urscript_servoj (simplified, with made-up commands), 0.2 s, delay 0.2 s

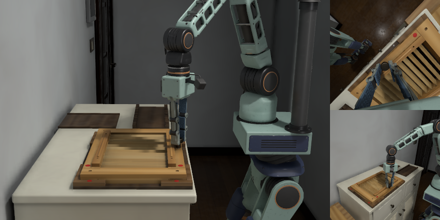R joints -33 17 16 107 -5 57 -99, 330 322 66, -2 0 -100, 50 87 -1, 27. Torso joints 409. Base. Camera 389 1626 480, -1 -97 -25, -100 1 1
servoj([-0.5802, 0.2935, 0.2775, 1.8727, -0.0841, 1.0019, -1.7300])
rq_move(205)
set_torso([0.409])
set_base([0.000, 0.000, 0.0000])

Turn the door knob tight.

servoj([-0.6880, 0.2865, 0.1508, 1.8758, -0.0421, 0.9948, -0.8975])
rq_move(225)
